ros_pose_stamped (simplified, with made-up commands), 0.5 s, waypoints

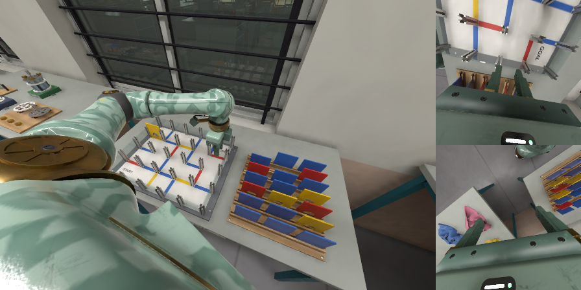R 403 -412 461, 0 0 -100, 0 100 0, 110. L 424 300 144, 0 0 -100, 94 33 0, 28. Base. Head 41 48. Camera 131 52 592, 51 44 -74, 65 -76 0
right_pose: {position: {x: 0.4033, y: -0.4122, z: 0.4607}, orientation: {x: -0.001, y: -1.000, z: 0.000, w: 0.002}}
right_gripper: {position: 0.1100}
left_pose: {position: {x: 0.4240, y: 0.2997, z: 0.1437}, orientation: {x: -0.580, y: -0.815, z: -0.002, w: 0.002}}
left_gripper: {position: 0.0283}
base: {forward: 0.0000, left: 0.0000, turn_left: 0.000}
head: {pan: 0.708, tilt: 0.831}

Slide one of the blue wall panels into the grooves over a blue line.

right_pose: {position: {x: 0.4033, y: -0.4121, z: 0.4607}, orientation: {x: -0.001, y: -1.000, z: 0.000, w: 0.002}}
left_pose: {position: {x: 0.4538, y: 0.1309, z: 0.1330}, orientation: {x: -0.579, y: -0.815, z: 0.000, w: 0.000}}
